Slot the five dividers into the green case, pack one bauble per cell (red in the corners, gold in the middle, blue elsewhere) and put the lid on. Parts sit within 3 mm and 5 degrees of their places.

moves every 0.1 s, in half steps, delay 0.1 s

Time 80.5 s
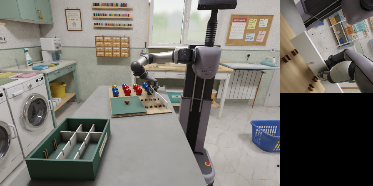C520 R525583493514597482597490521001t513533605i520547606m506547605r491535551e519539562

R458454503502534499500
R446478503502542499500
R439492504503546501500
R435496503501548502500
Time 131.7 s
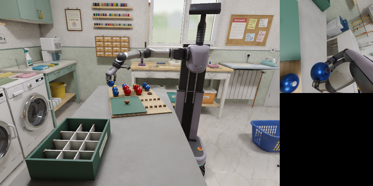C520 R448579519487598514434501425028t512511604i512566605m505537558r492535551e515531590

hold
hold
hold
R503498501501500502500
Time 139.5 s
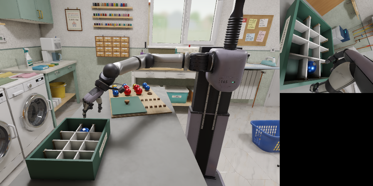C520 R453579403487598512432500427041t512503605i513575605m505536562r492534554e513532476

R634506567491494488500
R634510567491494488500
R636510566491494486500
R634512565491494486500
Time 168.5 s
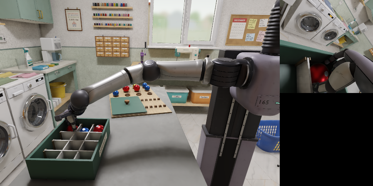C520 R426596399493599508431490572038t513505604i513573606m505537557r492535551e513533408

R502496499
R502486499i500503500
R502474499
R504464500i500503499
R504454500t499498499
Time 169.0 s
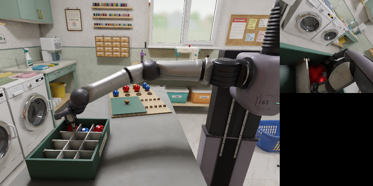C520 R426594399493599507431490572039t513504604i513574606m505537557r492535551e513532409

R506436504t499500500
R510422515500504500500t500504500i499498500m500500505r500499505
R526428546497514499500t500506501i499494501m500500504r500499504
R542446578496526500500i500493501m500500501r500500501
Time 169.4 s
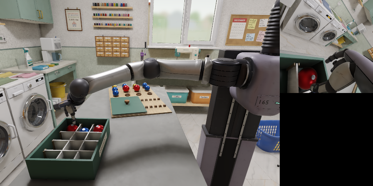C520 R427584400493599507432490573038t512505604i513574605m505536560r492534553e514531413

R557472607495536498500t501500500i500499500m500500502r500500501
R565490621495542498500t500502500i500497500m500500501
R570502628494544496500t500499500i499501500m500500502
R572508629494544496500i500501500r500500501
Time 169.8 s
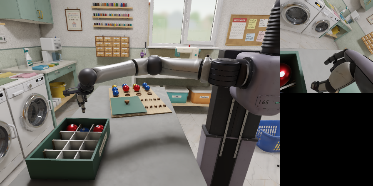C520 R435579417495600505447493585033t513508605i513570606m505536562r492534555e518530426

R572510629494542496500
R572510629494542496500
R569510626495542498500
R564510619495540498500e543508552
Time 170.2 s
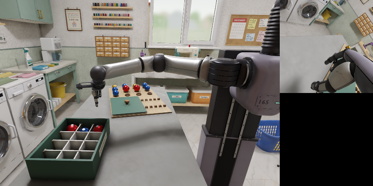C520 R447581438498600503469497595034t512507605i513571606m505536562r492534555e526529438

R554508597495534498500
R542506572497526497500
R526502541
hold
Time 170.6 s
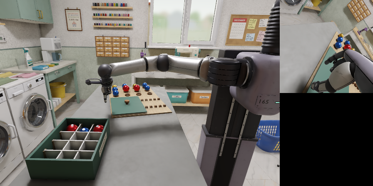C520 R455583454500600500487500599034t512507605i513571606m505536562r492534555e533530446

R507498506500502500500
hold
hold
hold
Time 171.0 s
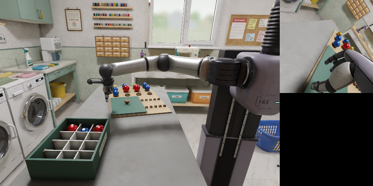C520 R456583455500600500488500599034t512507605i513571606m505536562r492534555e534530447

hold
hold
R502496495
hold
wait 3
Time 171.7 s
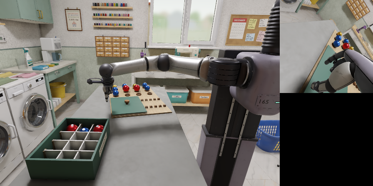C520 R456583455500600500488500599034t512507605i513571606m505536562r492534555e534530447

R501498497 B497500500
B488498500
B476496500
B464495499
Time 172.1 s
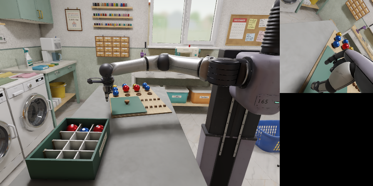C520 R456582457500600501488499599034t512507605i513571606m505536562r492534555e534530449

B454494499
B446492499
B441491499
B438491499
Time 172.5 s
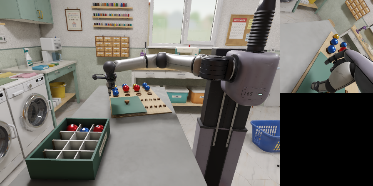C520 R456582480500600500489500599034t512507605i513571606m505536562r492534555e534530469

B438491499
B440492499
B444492499
B450493499
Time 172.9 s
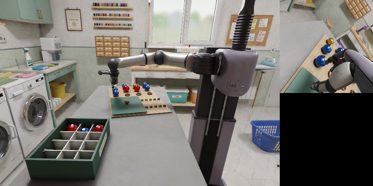C520 R456583509500600500489500599034t512507605i513571606m505536562r492534555e534530496

B459494499
B470496499
B482497500
hold
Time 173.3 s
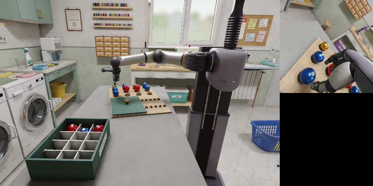C520 R457583526500600500489500599034t512507605i513571606m505536562r492534555e534530515

hold
hold
hold
hold
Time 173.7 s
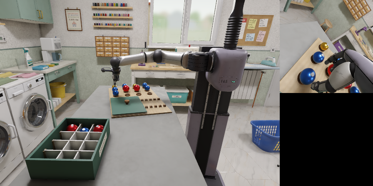C520 R456582525500600500489500599034t512507605i513571606m505536562r492534555e534530517

hold
hold
hold
R503518497
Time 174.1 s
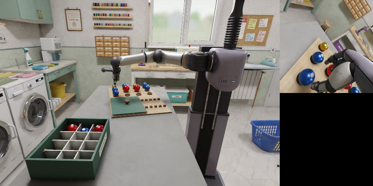C520 R456583526500600500489500599034t512507605i513571606m505536562r492534555e534530517

R504540500
R504562500
R504574499
R503570497
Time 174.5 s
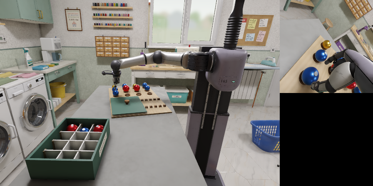C520 R457589526500600500489500599034t512507605i513571606m505536562r492534555e534531517

R503558497
R503536497
hold
hold
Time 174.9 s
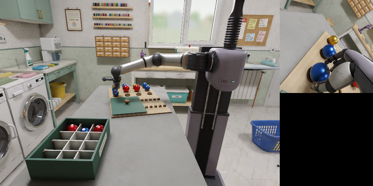C520 R457598526500600500489500599034t512507605i513571606m505536562r492534555e533535516

Rt500503500i500497500
Rt500504500i500496500
Ri500496500
Rt500504500i500495500
